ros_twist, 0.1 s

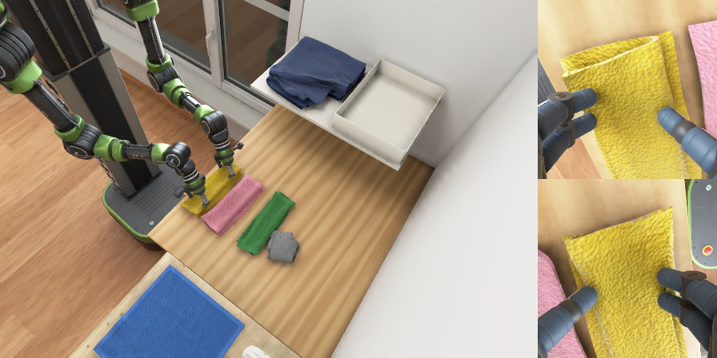R 509 -24 36, 0 -1 -100, -100 8 0, 50, tips 0 -34 145, 12 33 147, -12 33 147. L 498 147 37, 0 0 -100, 94 -33 0, 51, tips 0 34 145, 12 -33 147, -12 -33 147. Base. Camera 1077 -370 1241, -30 43 -85, 77 64 5

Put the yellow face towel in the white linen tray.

right_twist: {linear: {x: -0.001, y: 0.001, z: -0.023}, angular: {x: 0.00, y: 0.00, z: 0.00}}
right_gripper: {position: 0.050}
right_thumb: {thumb_x: 0.000, thumb_y: 0.000, thumb_z: 0.000}
right_index: {index_x: 0.000, index_y: 0.000, index_z: 0.000}
right_middle: {middle_x: 0.000, middle_y: 0.000, middle_z: 0.000}
left_twist: {linear: {x: -0.002, y: -0.001, z: -0.020}, angular: {x: 0.00, y: 0.00, z: 0.00}}
left_gripper: {position: 0.051}
left_thumb: {thumb_x: 0.000, thumb_y: 0.000, thumb_z: 0.000}
left_index: {index_x: 0.000, index_y: 0.000, index_z: 0.000}
left_middle: {middle_x: 0.000, middle_y: 0.000, middle_z: 0.000}
cmd_vel: {linear: {x: 0.000, y: 0.000}, angular: {z: 0.00}}
